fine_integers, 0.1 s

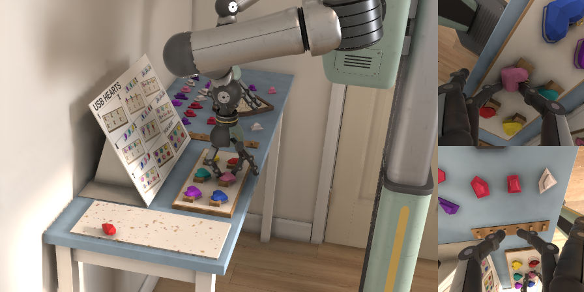R 424 -330 893, -7 14 -99, -100 1 7, 19, tips 0 -19 144, 23 103 129, 0 18 146, -23 99 132. L 352 -18 834, -4 -1 -100, 86 51 -4, 26, tips 0 22 145, 23 -78 145, 0 -21 147, -23 -88 141. Base. Camera 77 1500 1669, 17 -88 -44, -97 -22 5
42434,-33007,89266,-21638,21894,2319,1875,0,-1894,14440,2303,10264,12920,0,1751,14633,-2303,9926,13212,35204,-1816,83415,-15410,-27019,529,2578,0,2206,14460,2303,-7801,14492,0,-2143,14672,-2303,-8773,14090,0,0,0

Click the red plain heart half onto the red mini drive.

42438,-33009,89264,-21642,21898,2308,1903,0,-1935,14453,2303,10266,12937,0,1686,14662,-2303,10385,12763,35243,-1753,84048,-15350,-27047,531,2612,0,2247,14407,2303,-7809,14485,0,-2096,14668,-2303,-8824,14018,2,22,6
